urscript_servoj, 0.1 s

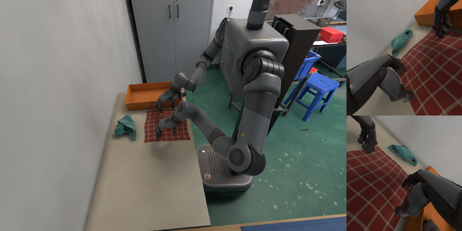R joints 10 40 -58 122 -2 -71 61, 438 -72 41, -1 0 -100, 98 18 -1, 61, tips 17 8 123, 27 85 125, 6 85 124, -16 85 121. L joints 18 57 -67 127 1 -67 78, 432 122 41, -1 0 -100, -100 9 1, 60, tips 17 -8 123, 27 -85 125, 6 -85 124, -16 -85 121. Torso joints 712. Base. Camera 376 719 780, 2 -70 -71, -100 2 -4
servoj([0.1801, 0.7063, -1.0066, 2.1283, -0.0351, -1.2390, 1.0616]) # right
rq_move(94) # right
set_thumb([0.017, 0.008, 0.123]) # right
set_index([0.027, 0.085, 0.125]) # right
set_middle([0.006, 0.085, 0.124]) # right
set_ring([-0.016, 0.085, 0.121]) # right
servoj([0.3209, 1.0027, -1.1714, 2.2118, 0.0107, -1.1628, 1.3627]) # left
rq_move(94) # left
set_thumb([0.017, -0.008, 0.123]) # left
set_index([0.027, -0.085, 0.125]) # left
set_middle([0.006, -0.085, 0.124]) # left
set_ring([-0.016, -0.085, 0.121]) # left
set_torso([0.712])
set_base([0.000, 0.000, 0.0000])

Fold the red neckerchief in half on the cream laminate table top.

servoj([0.1628, 0.6944, -1.0199, 2.0786, -0.0644, -1.1920, 1.0759]) # right
set_middle([0.006, 0.086, 0.125]) # right
servoj([0.3035, 0.9739, -1.1893, 2.1622, -0.0220, -1.1378, 1.3688]) # left
rq_move(95) # left
set_index([0.027, -0.084, 0.125]) # left
set_middle([0.006, -0.085, 0.125]) # left
set_base([0.000, 0.000, -0.0003])
